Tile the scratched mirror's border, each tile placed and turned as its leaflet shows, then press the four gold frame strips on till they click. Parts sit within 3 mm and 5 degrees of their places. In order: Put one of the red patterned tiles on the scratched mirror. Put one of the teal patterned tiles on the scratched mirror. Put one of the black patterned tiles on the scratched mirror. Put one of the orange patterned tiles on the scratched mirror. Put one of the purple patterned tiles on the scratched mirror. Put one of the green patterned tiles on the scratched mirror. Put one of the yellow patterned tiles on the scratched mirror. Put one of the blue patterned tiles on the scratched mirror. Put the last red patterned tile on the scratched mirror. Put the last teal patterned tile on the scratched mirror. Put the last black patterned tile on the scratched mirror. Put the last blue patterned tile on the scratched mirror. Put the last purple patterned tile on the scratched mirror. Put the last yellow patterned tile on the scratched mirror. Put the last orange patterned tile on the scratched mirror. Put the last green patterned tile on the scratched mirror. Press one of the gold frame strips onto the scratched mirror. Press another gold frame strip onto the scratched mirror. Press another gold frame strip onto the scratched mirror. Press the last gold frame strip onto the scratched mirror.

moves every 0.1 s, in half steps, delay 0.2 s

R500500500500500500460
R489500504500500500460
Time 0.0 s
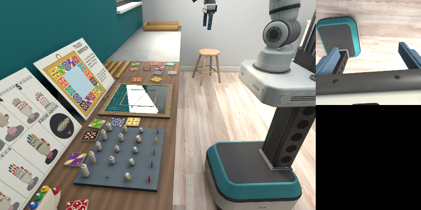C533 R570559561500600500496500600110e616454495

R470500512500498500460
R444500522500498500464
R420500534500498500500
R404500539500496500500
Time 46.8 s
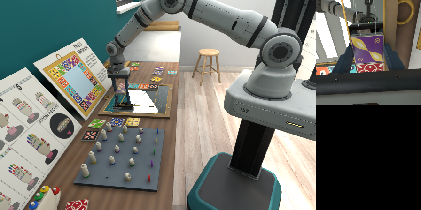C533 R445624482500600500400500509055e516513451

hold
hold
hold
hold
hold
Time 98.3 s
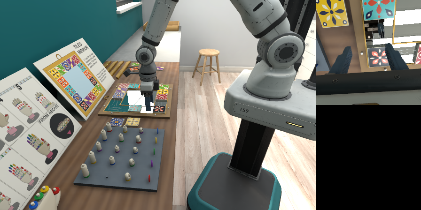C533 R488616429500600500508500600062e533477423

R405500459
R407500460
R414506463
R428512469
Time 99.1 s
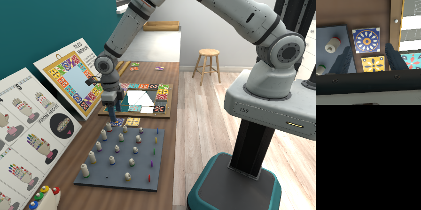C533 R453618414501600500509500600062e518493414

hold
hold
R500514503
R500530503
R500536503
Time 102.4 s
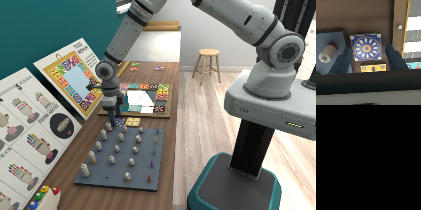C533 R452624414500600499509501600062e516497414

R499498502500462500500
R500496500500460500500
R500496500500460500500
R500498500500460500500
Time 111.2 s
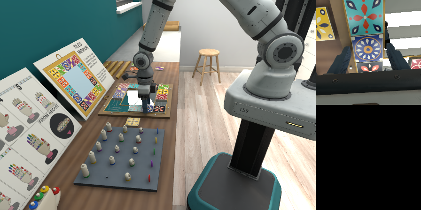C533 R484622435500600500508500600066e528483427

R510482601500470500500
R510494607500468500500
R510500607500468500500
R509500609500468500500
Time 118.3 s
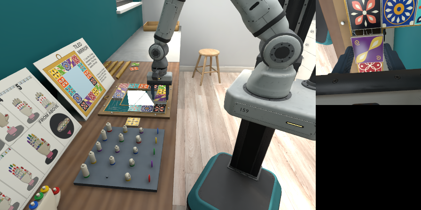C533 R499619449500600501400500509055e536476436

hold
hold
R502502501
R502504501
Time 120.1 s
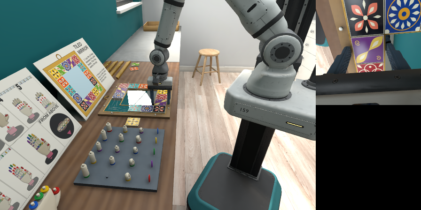C533 R499624448500600500400500509066e533480437

hold
R498480499
R492460491
R471458465
R448470437500498500500
R430484417
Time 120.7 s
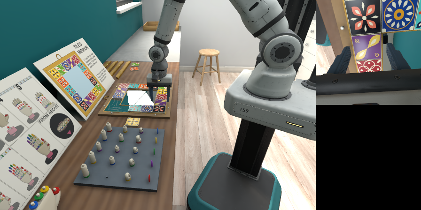C533 R498619447500600500400500509066e536477435

R425494414
R425500414
R427502415
R433506420
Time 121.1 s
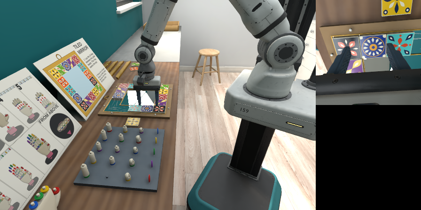C533 R484616430500600501400500508066e533477425

R445510431
R463516456
R482520478
R495514493
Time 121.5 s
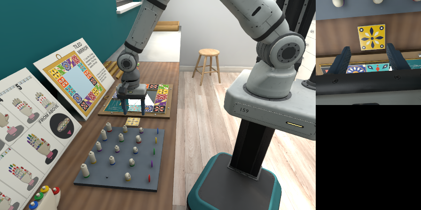C533 R472617416500600501400500508066e526483415

R498504499
hold
hold
R500514500
R498528499
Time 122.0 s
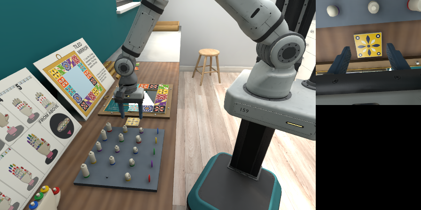C533 R470620413500600500400500508066e524486413

R498534499
R500528500
R502516501
R500508500500500500482
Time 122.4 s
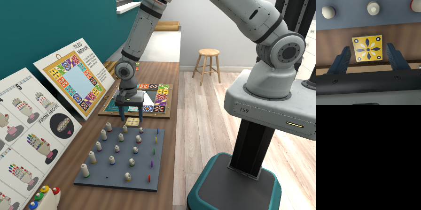C533 R470625413500600500400500508066e521489413

R500504500
hold
hold
hold
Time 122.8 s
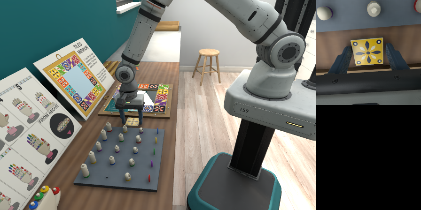C533 R470627413500600500400500508059e520490413

hold
R500500500500500500492
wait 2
R500482500
R496462505
R477448520
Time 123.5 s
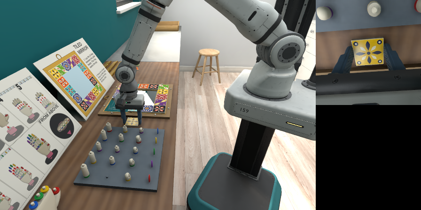C533 R470627413500600500400500508055e520490413

R454448540
R434466558
R425486566
R423498569500502500500
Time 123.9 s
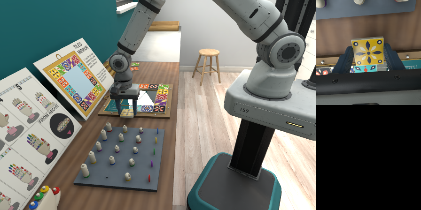C533 R463617418500600500400500508055e523487415

R423502566
R433510559
R445520548
R467522530
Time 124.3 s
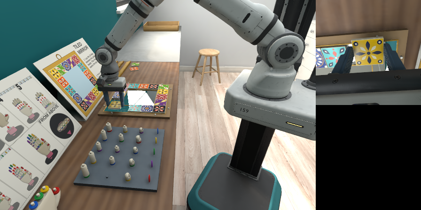C533 R449616430500600500400500509055e517495423

R486520515
R498510503
hold
hold
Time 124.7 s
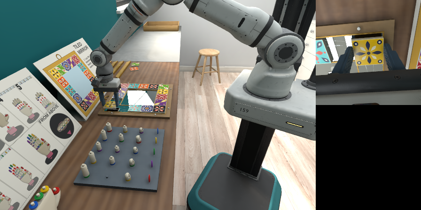C533 R441621438500600500400500509055e513504427

hold
R500502500
R501506498
R501510498
R500514500
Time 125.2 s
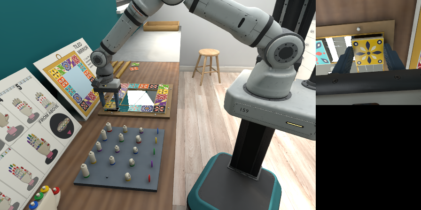C533 R441621438500600500400500509055e513504427

R500512500
R500508500
hold
hold
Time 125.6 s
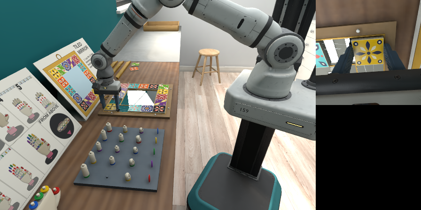C533 R441624437500600500400500509055e512505427

R500500500
hold
R500500500500500500511
hold
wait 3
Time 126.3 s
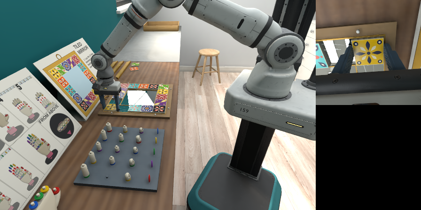C533 R441624437500600500400500509055e512506427

hold
R500480500
R504456495
R520434480
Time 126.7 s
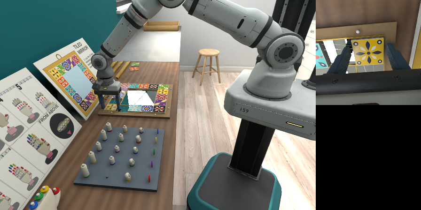C533 R441624437500600500400500509066e512506427

R541428461500502500500
R561442441
R575466427500504500500
R581488419
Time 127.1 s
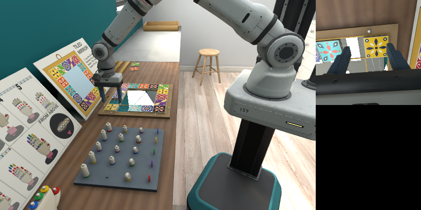C533 R445612433500600500400500509066e517495424

R581496419
R583500420500502497500
R583500420500504497500
R583500420
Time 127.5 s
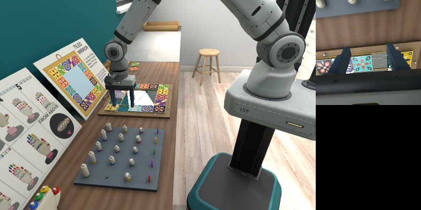C533 R464608415499600500401499511066e527483416

R583498420500502500500
R583498420500504500500
R582500417
R581500419498502499500
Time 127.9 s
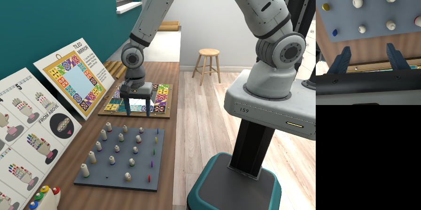C533 R481608398499600501401499513066e534475406

R583500420498502499500
R583498420
R581498419498502499500
R581500419498504499500
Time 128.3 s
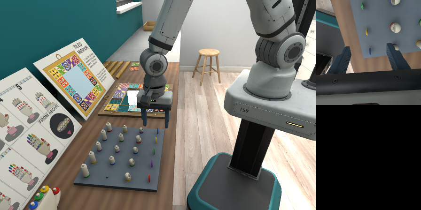C533 R499608381500600501401500516066e542470397

R583500420
R583500420500502500500
R580500420500502500500
R567500431498502499500
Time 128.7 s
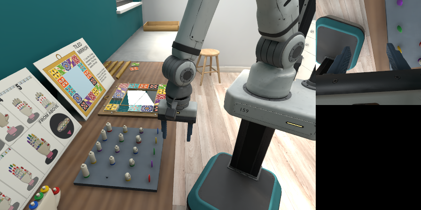C533 R516608364500600500402500517066e551467387

R552500447498502499500
R529500469
R511500489
hold
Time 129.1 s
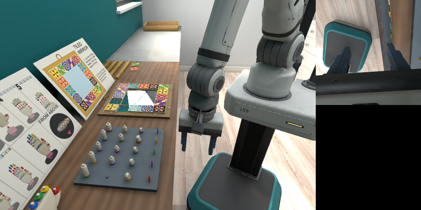C533 R529608351499600501402499519066e559466378

hold
hold
B499500501
B495500507
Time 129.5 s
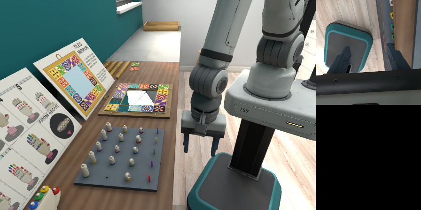C533 R530608351500600500402500519066e560466377

B486500518
R502498501 B476499535
B466499550
R503498500 B458499564
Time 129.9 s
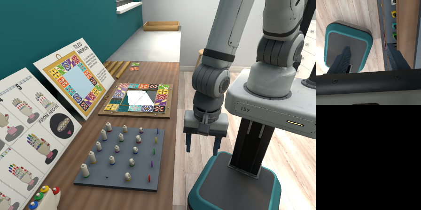C533 R533608352500600500401500517066e561466379

B451499579
B446498591
R502500501 B443499600
R502500497 B443497610
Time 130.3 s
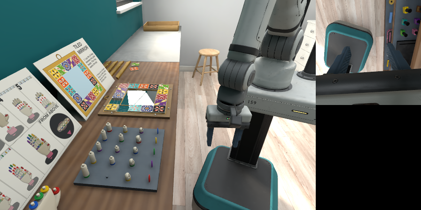C533 R551608360500600500400500505066e575466389

B445496613
B449496610
B453494604
B459494593
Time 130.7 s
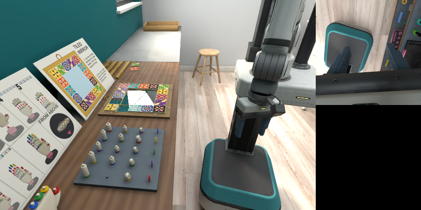C533 R573608370500600500401500488066e594465404

R497500500 B469496578
B477493558
B486492534
R493500502 B494494515
